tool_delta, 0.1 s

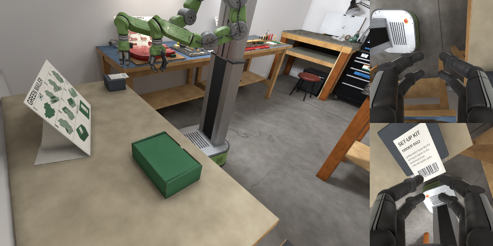R -343 461 1317, 0 100 0, -11 0 99, 24, tips 19 -20 147, 18 20 146, -18 20 147, -18 -20 147. L -121 446 1240, 6 100 3, -89 7 -45, 24, tips 19 20 147, 18 -20 147, -18 -19 147, -18 20 147. Base. Camera 611, 5 56 83, 100 -9 0

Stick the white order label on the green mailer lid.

R500499500500500500500t500500500i500500501m500500500r500500500 L501500500500500500501t500500500i500500500m500499501r500500501 B492480496
